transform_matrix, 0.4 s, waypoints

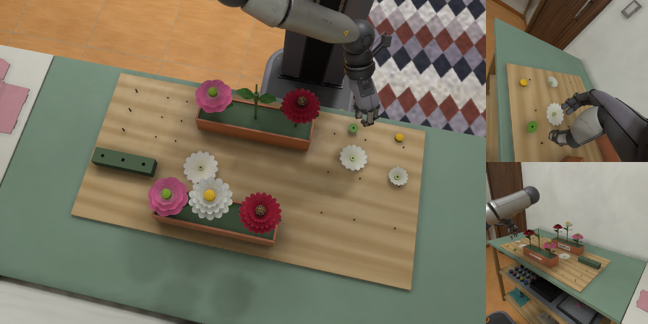R 384 107 910, 0 0 -100, 85 53 0, 39, tips 12 14 105, 20 66 105, 5 66 105, -8 34 55. Base. Camera 886 -65 1859, -31 -8 -95, -21 98 -1
matrix: -0.533 0.846 0.001 0.384 0.846 0.533 -0.004 0.107 -0.004 -0.001 -1.000 0.910; gripper: 0.039; thumb: 0.012 0.014 0.105; index: 0.020 0.066 0.105; middle: 0.005 0.066 0.105; ring: -0.008 0.034 0.055
base: 0.000 0.000 0.000

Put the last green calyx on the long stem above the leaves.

matrix: -0.603 0.798 0.003 0.381 0.798 0.603 0.000 0.111 -0.002 0.003 -1.000 0.806; gripper: 0.040; thumb: 0.012 0.013 0.105
